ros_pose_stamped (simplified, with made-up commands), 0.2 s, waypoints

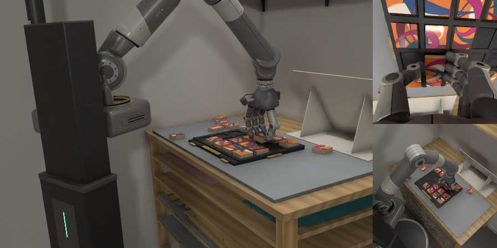R 512 -298 69, 5 8 -100, 44 89 10, 46, tips 0 -36 175, 30 32 178, 0 34 178, -30 33 178. Base. Camera -777 -997 482, 75 62 -24, 62 -78 -6
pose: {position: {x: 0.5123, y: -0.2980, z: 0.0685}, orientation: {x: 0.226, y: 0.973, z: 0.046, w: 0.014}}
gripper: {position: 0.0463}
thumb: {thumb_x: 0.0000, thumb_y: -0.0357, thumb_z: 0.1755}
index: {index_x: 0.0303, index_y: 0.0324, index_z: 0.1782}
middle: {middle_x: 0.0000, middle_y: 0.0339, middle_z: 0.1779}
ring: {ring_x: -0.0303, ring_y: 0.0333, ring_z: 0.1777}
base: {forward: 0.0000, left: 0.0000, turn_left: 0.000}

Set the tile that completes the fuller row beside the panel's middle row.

pose: {position: {x: 0.5124, y: -0.2981, z: 0.0594}, orientation: {x: 0.225, y: 0.973, z: 0.047, w: 0.013}}
gripper: {position: 0.0313}
thumb: {thumb_x: 0.0000, thumb_y: -0.0309, thumb_z: 0.1745}
index: {index_x: 0.0303, index_y: 0.0304, index_z: 0.1770}
middle: {middle_x: 0.0000, middle_y: 0.0294, middle_z: 0.1770}
ring: {ring_x: -0.0303, ring_y: 0.0323, ring_z: 0.1776}
base: {forward: 0.0002, left: 0.0000, turn_left: 0.000}
